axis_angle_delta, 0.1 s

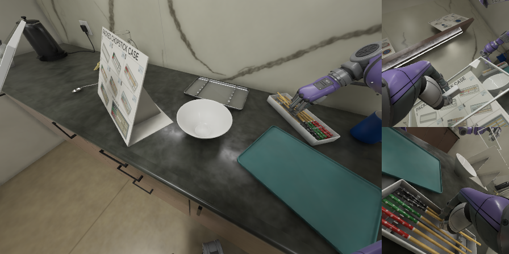R 451 -530 211, 14 -1 -99, 4 100 0, 1, tips 15 38 124, 24 54 126, 6 54 125, -10 42 56. L 538 281 482, 24 -61 -76, -27 71 -65, 7, tips 15 -33 124, 21 -55 125, 4 -55 125, -12 -54 120. Base. Head -14 49. Camera 180 -19 556, 64 -16 -75, -25 -97 0

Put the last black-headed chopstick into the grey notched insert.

right position: 0.0 0.0 -0.1; rotation: -0.74 -0.66 -0.13 0.1; gripper: 0.0; thumb: 0.0 -0.1 0.0; index: 0.0 0.1 0.0; middle: 0.0 0.1 0.0; ring: 0.0 0.0 0.0
left position: 0.0 0.0 0.0; gripper: 0.0; thumb: 0.0 -1.6 -0.5; index: -0.1 1.0 -0.4; middle: 0.0 0.2 -0.1; ring: 0.0 0.2 -0.1
base: 0.0 0.0 0.0
head: 0.1 0.0
